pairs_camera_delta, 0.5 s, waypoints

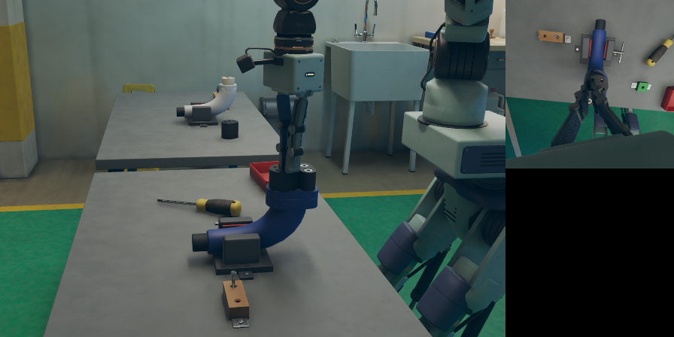R 63 -15 990, -2 96 29, -51 -26 82, 8. Base. Camera 476, 2 -95 -30

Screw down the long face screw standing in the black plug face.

position x=+0 y=-1 z=+0 rotation rx=+2.0 ry=-62.3 rz=-19.5 grip=+15 | base forward=+0 left=+0 turn_left=+0.0
